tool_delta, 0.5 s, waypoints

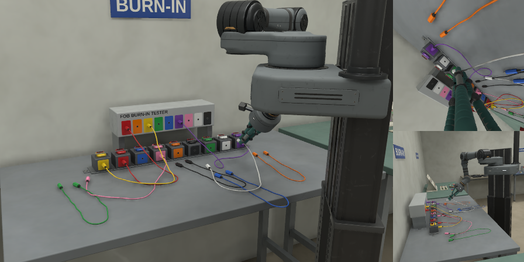R 185 428 1436, -36 70 62, 35 72 -60, 8. Base. Camera 526, 0 26 96, 100 0 0

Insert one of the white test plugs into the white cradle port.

R520479594500496496492 B500500500
